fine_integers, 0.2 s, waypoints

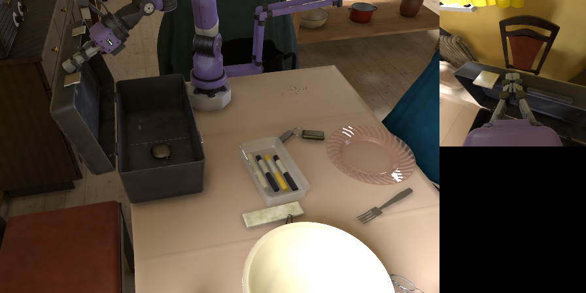R 284 -352 336, 28 -84 -47, -95 -32 -1, 0. Camera 1054 -183 763, -72 15 -68, 21 98 0
28432,-35202,33642,18420,-13307,11178,0

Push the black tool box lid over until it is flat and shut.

28408,-32943,33842,18778,-13396,10893,0
